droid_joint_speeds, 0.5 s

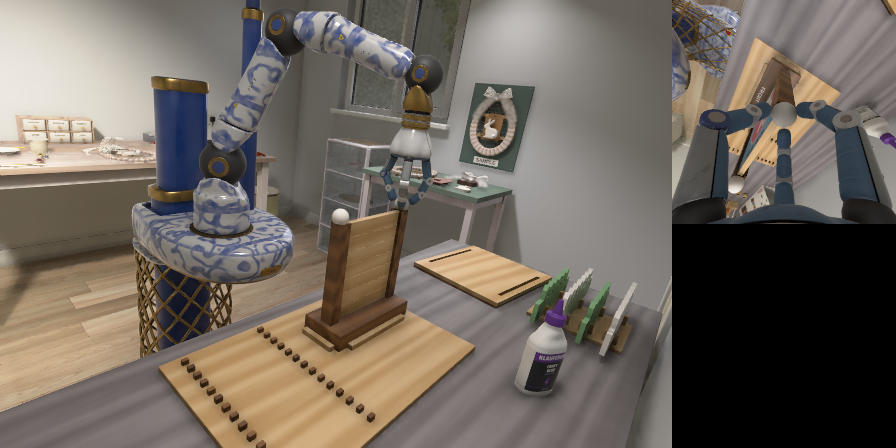R joints -49 18 -28 92 9 72 18, 463 200 1084, 0 0 -100, 100 1 0, 33, tips 0 -25 146, 21 12 146, -21 12 146. Torso joints 531. Base. Camera 908 -501 1277, -64 71 -31, 71 69 11

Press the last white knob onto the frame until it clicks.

[0.00, -0.01, 0.00, -0.03, 0.00, 0.03, 0.00, 0.61, 0.000, -0.019, 0.001, 0.016, 0.009, 0.000, -0.016, 0.009, 0.000, 0.000, 0.000, 0.000, 0.000]
